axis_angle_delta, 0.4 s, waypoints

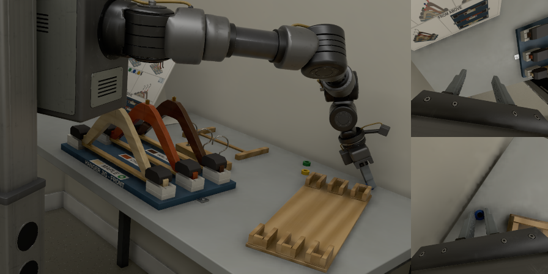R 546 -703 838, 18 -46 -87, -93 -36 0, 21. L 541 220 1043, 0 0 -100, -84 -54 0, 58. Base. Camera -892 -789 1359, 88 36 -30, 40 -91 9

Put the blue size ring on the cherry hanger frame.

right position: 0.0 0.0 1.1; rotation: 0.01 0.01 1.00 1.8; gripper: 0.0
left position: 0.0 0.0 0.0
